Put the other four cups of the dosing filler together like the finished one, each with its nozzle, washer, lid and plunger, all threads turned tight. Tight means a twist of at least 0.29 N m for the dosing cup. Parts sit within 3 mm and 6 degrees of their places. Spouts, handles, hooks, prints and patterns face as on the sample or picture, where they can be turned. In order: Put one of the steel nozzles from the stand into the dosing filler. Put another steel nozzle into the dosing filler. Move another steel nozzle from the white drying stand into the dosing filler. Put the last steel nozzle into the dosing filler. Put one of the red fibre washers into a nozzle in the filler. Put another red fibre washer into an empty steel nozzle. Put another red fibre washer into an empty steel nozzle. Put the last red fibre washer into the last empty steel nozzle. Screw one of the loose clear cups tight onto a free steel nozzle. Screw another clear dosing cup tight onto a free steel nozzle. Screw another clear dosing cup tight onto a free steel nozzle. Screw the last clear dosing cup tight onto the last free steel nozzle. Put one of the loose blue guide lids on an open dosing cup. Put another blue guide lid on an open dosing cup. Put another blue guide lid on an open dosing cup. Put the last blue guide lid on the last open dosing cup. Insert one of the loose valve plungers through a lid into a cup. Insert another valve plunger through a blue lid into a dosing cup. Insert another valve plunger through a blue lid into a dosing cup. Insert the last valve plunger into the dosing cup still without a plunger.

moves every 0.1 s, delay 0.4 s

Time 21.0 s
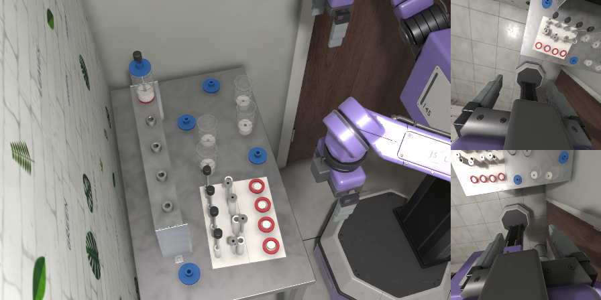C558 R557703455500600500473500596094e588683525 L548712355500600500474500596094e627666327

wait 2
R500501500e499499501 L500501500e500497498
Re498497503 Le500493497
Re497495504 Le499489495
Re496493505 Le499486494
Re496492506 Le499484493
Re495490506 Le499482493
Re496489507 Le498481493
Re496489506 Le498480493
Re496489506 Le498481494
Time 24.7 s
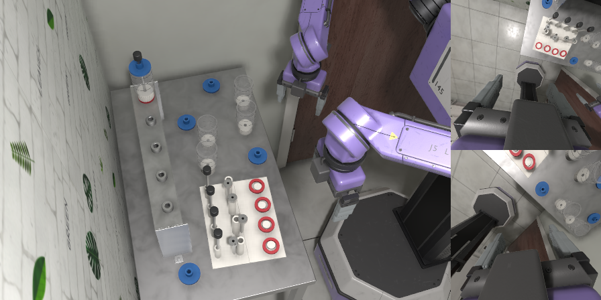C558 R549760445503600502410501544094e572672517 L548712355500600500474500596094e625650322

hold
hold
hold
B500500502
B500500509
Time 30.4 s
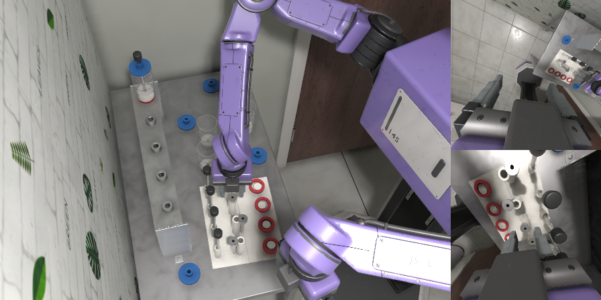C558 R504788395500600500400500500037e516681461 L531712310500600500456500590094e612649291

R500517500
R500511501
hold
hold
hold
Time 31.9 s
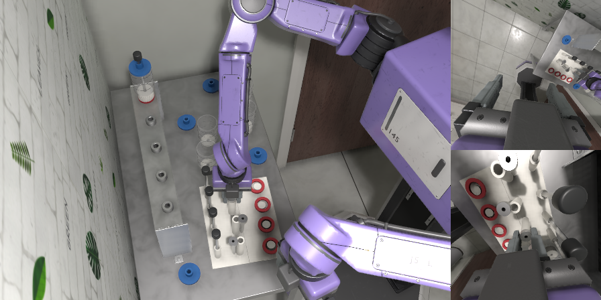C558 R504797396500600499400500500023e514685458 L531712310500600500456500590094e612649291

R499440501e515473521
R496437503e516476522
R487439511e518480527
R477442519e518486530
R466449528e517493531
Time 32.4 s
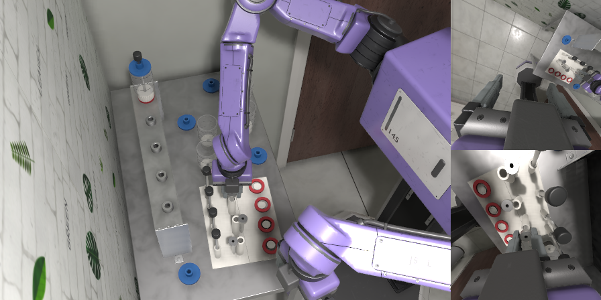C558 R504787396500600499400500500023e517681462 L531712310500600500456500590094e612649291

R459456534e515499529
R453464539e512503525
R450470541e509506520
R448476543e506507515
R447482544e503508510
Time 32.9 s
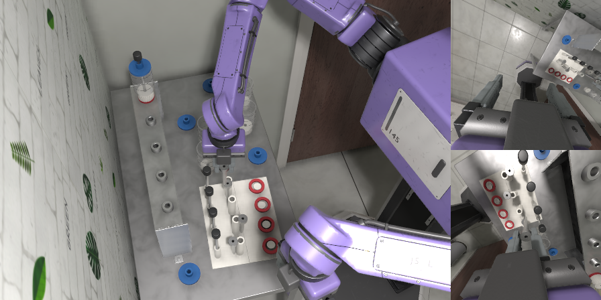C558 R497761401500600499400500500023e524673474 L531712310500600500456500590094e612649291

R446486545e499508505
R445490545e496508500
R445494545
R448497543
R458500535
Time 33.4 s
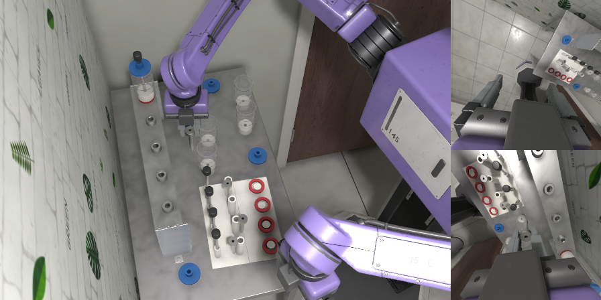C558 R477748419501600499400501500023e528675483 L531712310500600500456500590094e612649291

R470501525
R483501514
hold
hold
hold
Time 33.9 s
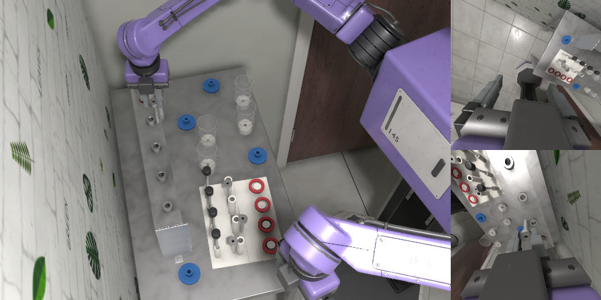C558 R454746437501600499400501500023e525678480 L531712310500600500456500590094e612649291

R501505500
R501511500
R501518500
R501523500
R501534499
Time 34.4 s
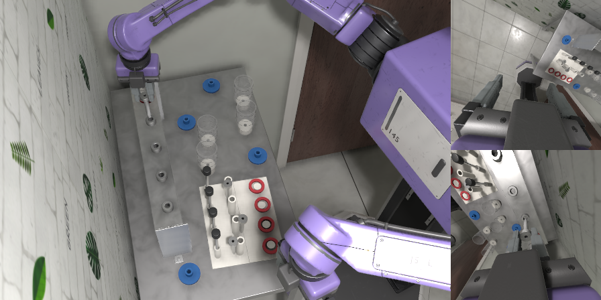C558 R450746441500600500400500500023e524679479 L531712310500600500456500590094e612649291

R501543500e494517499
R500543500
R500535500
R500522500
R500511500500500501510
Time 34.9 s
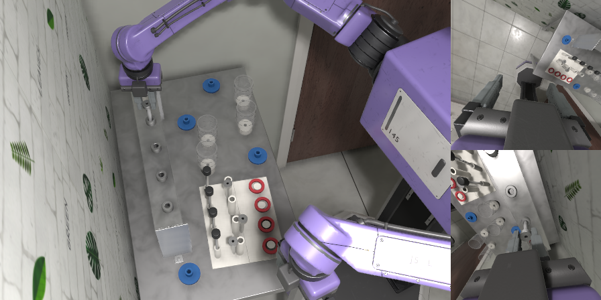C558 R451756441501600500400501500023e523681479 L531712310500600500456500590094e612649291

R500504500
hold
hold
hold
hold
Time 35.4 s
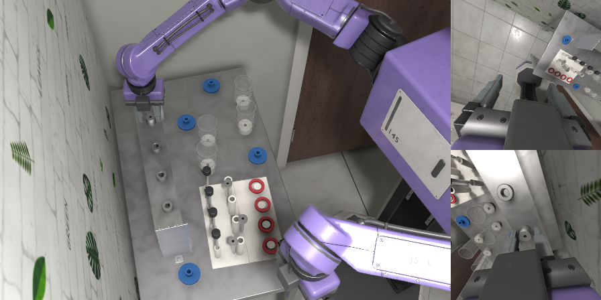C558 R450768441500600500400500500033e521686478 L531712310500600500456500590094e612650291

R500492500
R500481500
R500464500
R500449500500500500503
R500439500e508482504
R500434499e507481501
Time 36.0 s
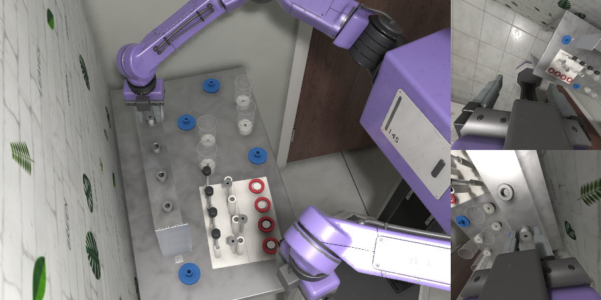C558 R451768441500600500400500500033e521686478 L531712310500600500456500590094e612650291

R500435498500499499500
R500436496500497499500
R500437490500494500500
R501438482500491500500
R503442470500489500500
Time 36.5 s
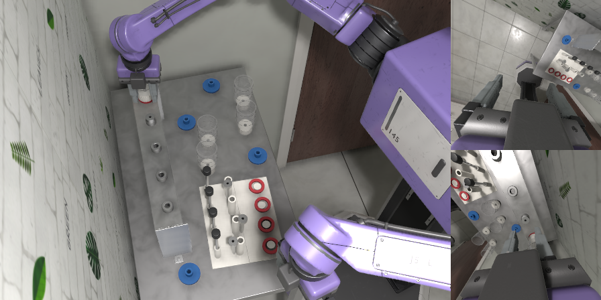C558 R450744441500600500400500500036e524680480 L531712310500600500456500590094e612649291

R505450460500489500500e497482470
R510464451500489500500
R516479446501489500500
R523499446501489500500
R530517450500489500500
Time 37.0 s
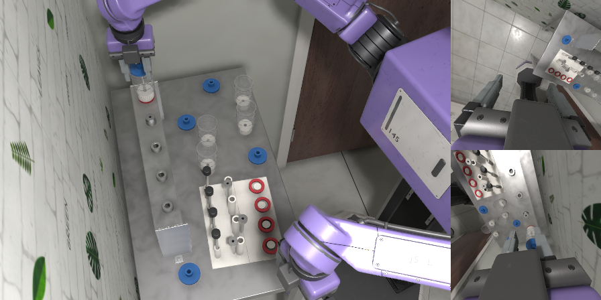C558 R451717434500600499401500489036e526670473 L531712310500600500456500590094e612649291

R534533460499489500500e499504505
R536543469499489499500e498509512
R536550478499489499500e497513516
R536554484500489500500e497514516
R536556489500489500500
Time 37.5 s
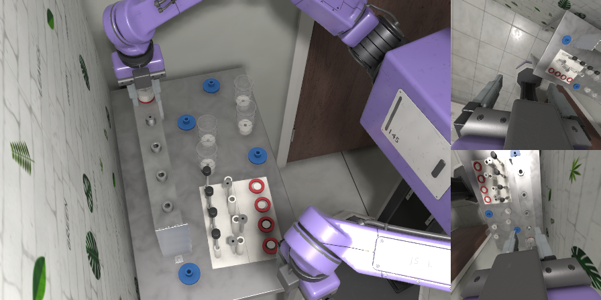C558 R459714411500600500404500472036e525664463 L531712310500600500456500590094e612649291

R536557493500489500500
R535557497499489499500
R534558500499488500500
R532558502499489500500e496521512
R532559504500489500500e495523510
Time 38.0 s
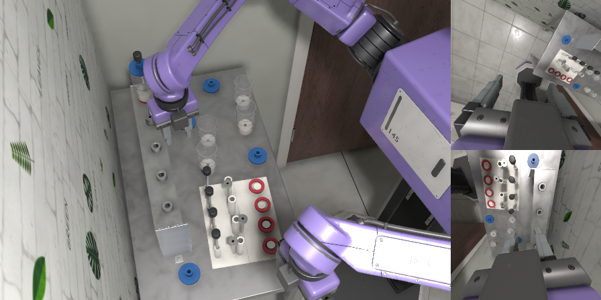C558 R475736402500600500410500457036e524669469 L531712310500600500456500590094e612649291

R531559506500489500500
R531559507500489500500
R529558508500489500500
R526555509500489500500e494522501
R519545508500491500500
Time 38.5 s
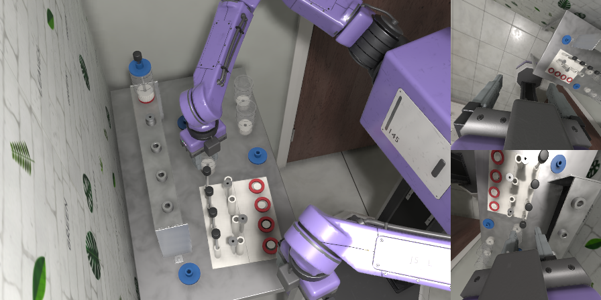C558 R488759402500600500417500444036e522677474 L531712310500600500456500590094e612649291

R512532505500494500500
R506517502
R503507501
hold
hold
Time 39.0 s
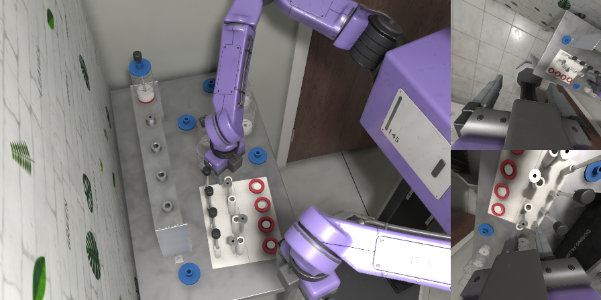C558 R499783406500600500428500431036e520686475 L531712310500600500456500590094e612649291

hold
R500507500
R500514499
R500522499
R500522499
R500518500
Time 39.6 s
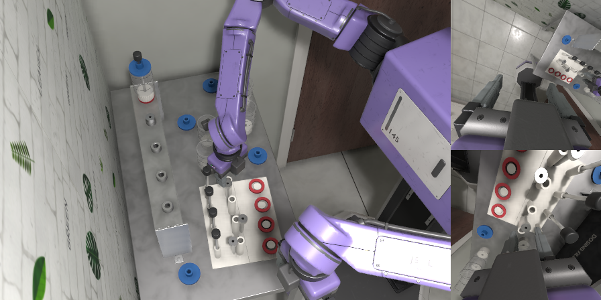C558 R501788406500600500429500429036e519688475 L531712310500600500456500590094e612649291

R500510500
hold
R500501500
hold
R500500500500500500482
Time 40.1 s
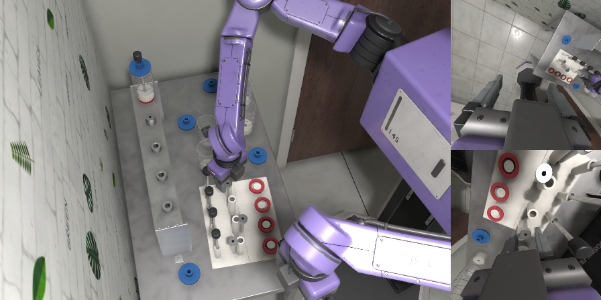C558 R501795406500600500429500429036e517691471 L531712310500600500456500590094e612649291

hold
R500500500
hold
hold
hold
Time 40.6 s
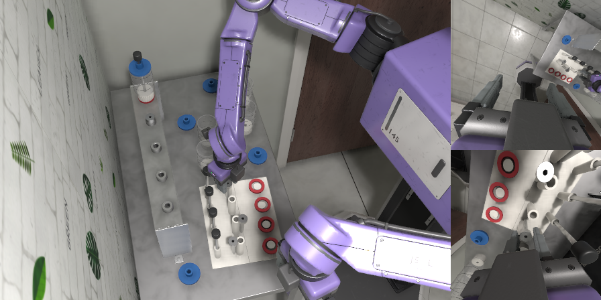C558 R501797406500600500429500429031e517691471 L531712310500600500456500590094e612649291

R500493500
R500485500e504496509
R500468500e508490515
R501453500
R500441500
R499437500
R494438501500500499500e514482515
R486441503
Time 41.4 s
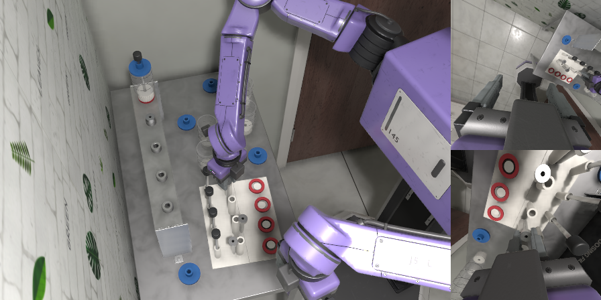C558 R501792406500600500429500429022e518690473 L531712310500600500456500590094e612649291

R474445507
R463448511
R454453513
R449459515
R443468516
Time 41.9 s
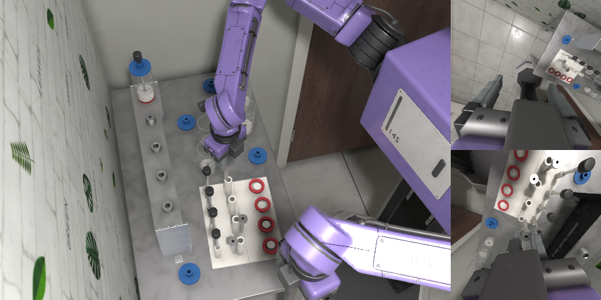C558 R500769406500600500429500429022e525681481 L531712310500600500456500590094e612649291

R440477517e492500486
R438489518
R440498517
R451505514
R466508510
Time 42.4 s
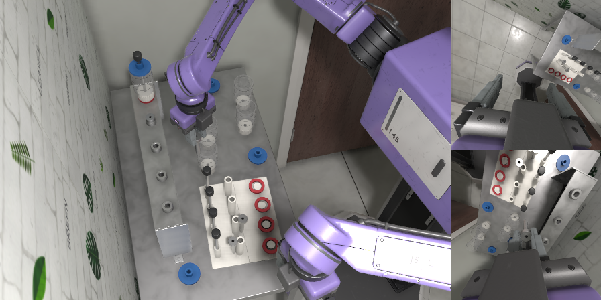C558 R482748412501600500429500429022e526677481 L531712310500600500456500590094e612649291

R482507505
hold
hold
hold
hold
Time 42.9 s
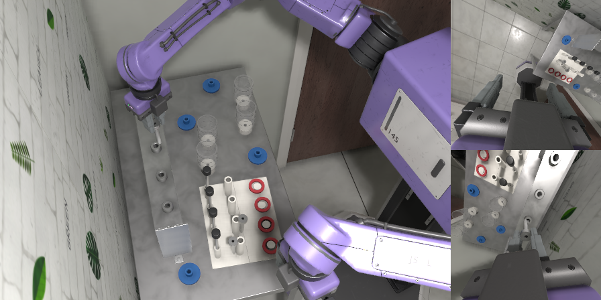C558 R458745419501600500429501429022e521679472 L530712310500600500456500590094e612649291

R501501500499500501500
R501502499
R502507499
R501512500
R501519500
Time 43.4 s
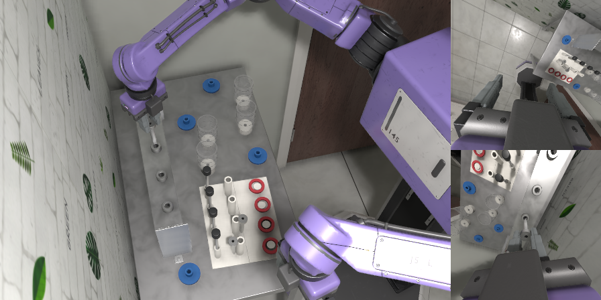C558 R455746420500600500429500429022e520679471 L531712310500600500456500590094e612649291

R500524500
R500534500
R500541500e495517500
R501541500
R501532500
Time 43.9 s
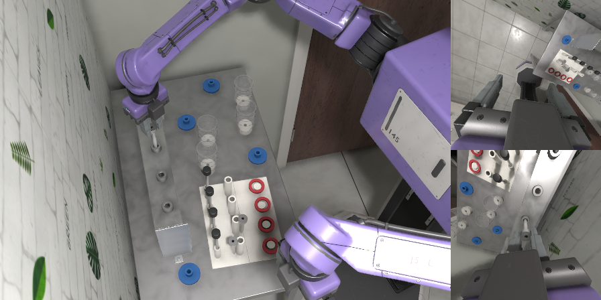C558 R455750420499600499429499429022e520681472 L531712310500600500456500590094e612649291

R500519500
R500510500499500501511
hold
R501501500500500500500
hold
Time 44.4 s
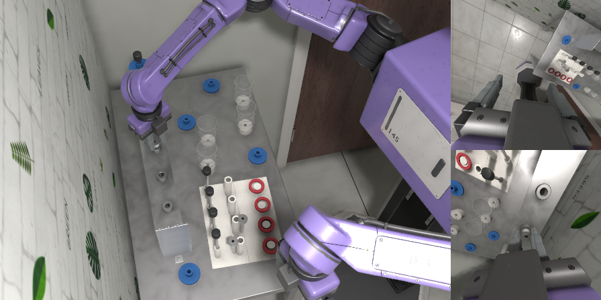C558 R455766420500600499429499429022e518687471 L531712310500600500456500590094e612649291

hold
hold
R500493500
R501487499
R508484494
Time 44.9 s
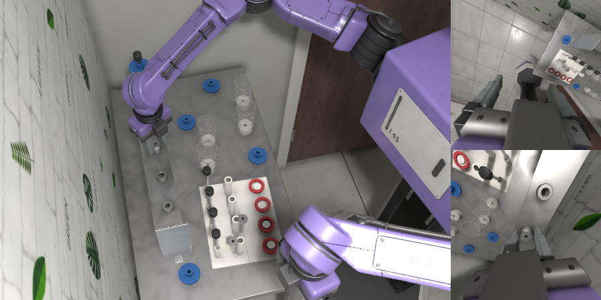C558 R456768420499600499430499429033e518688471 L531712310500600500456500590094e612649291

R518486488
R533491477
R545495469500500500503
R553499464e503490500
R555502462e501491495
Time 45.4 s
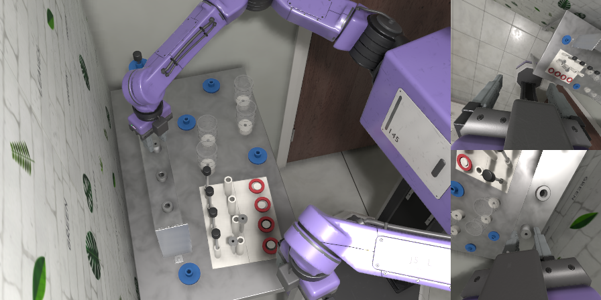C558 R456765419499600499429499429033e518686471 L531712310500600500456500590094e612649291

R556505462e499492490
R555508461e497491484
R555512462500500499500e495492479
R554517462e494493473
R552523464e492497469
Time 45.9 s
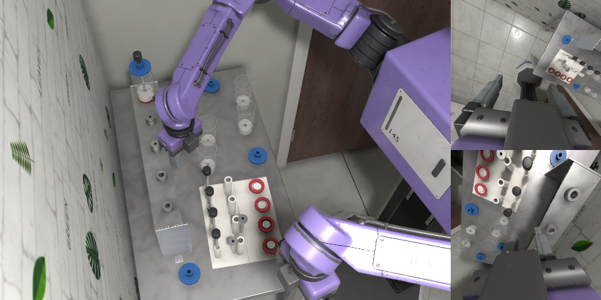C558 R476763405499600499429499429036e520681472 L531712310500600500456500590094e612649291

R548530467500499499500e491502465
R540540472e490508464
R532547479e490515465
R520543487500500500500e491518474
R510532493
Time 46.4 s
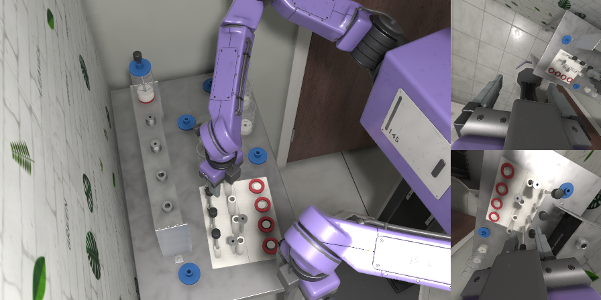C558 R499770388499600500429499429036e518678463 L531712310500600500456500590094e612649291

R503518497
R501508500
hold
hold
hold
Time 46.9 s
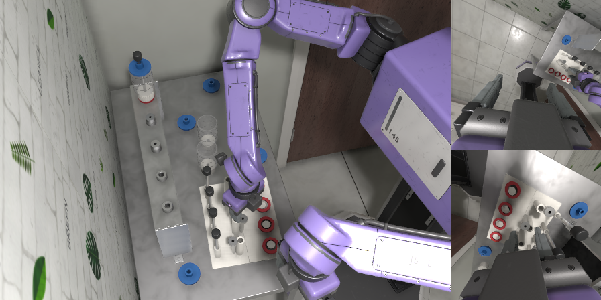C558 R510787380500600500430500429036e514683449 L531712310500600500456500590094e612649291

R500507500
R500514500
R501522500
R501523499
R501518500
R500510500
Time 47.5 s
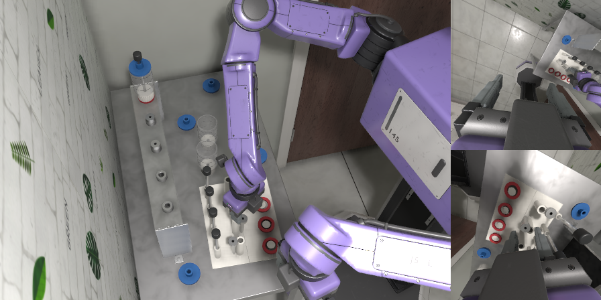C558 R510788380500600500430500429036e513684449 L531712310500600500456500590094e612649291

hold
R500501500
hold
R500500500500500499482
hold
